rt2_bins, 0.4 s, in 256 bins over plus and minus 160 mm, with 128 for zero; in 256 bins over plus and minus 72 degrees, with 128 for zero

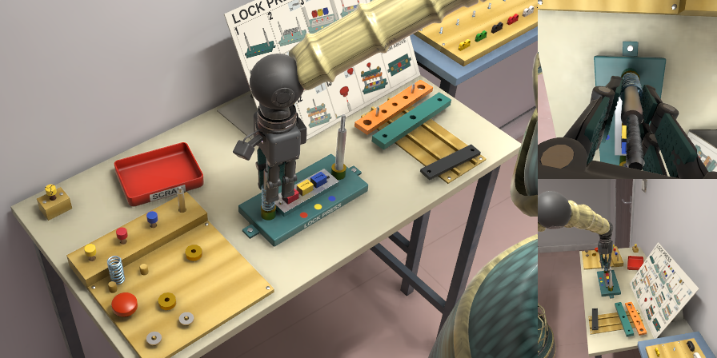R 690 -110 94, 0 0 -100, 97 -25 0, 23. Base. Camera -97 509 1117, 56 -43 -71, -61 -79 0

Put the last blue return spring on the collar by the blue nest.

0 128 128 131 128 128 128 179 128 128 128
